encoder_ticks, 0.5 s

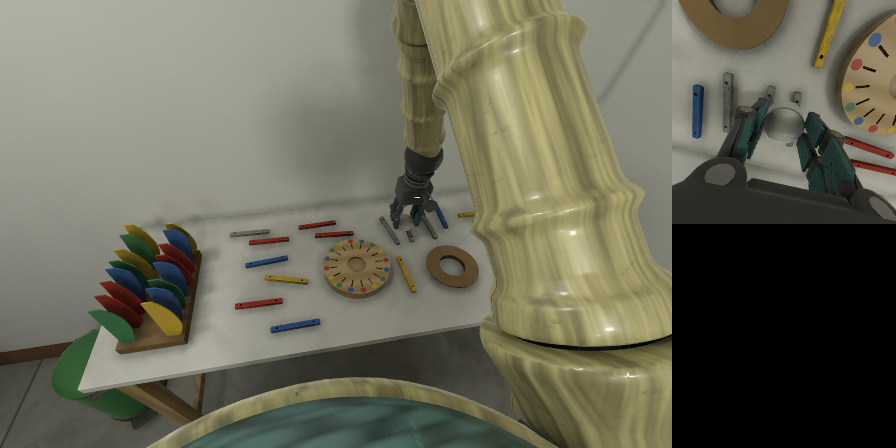R joints 131 -3 -20 113 51 -22 -53, 679 -378 93, 10 -2 -99, 10 99 -1, 49. Torso joints 660. Base. Camera 128 -21 729, 66 -18 -73, -26 -97 0
3538,2018,1820,3333,2626,1802,1448,49,660,0,0,2048

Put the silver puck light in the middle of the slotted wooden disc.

3589,1956,1939,3442,2689,1885,1481,39,660,0,0,2048
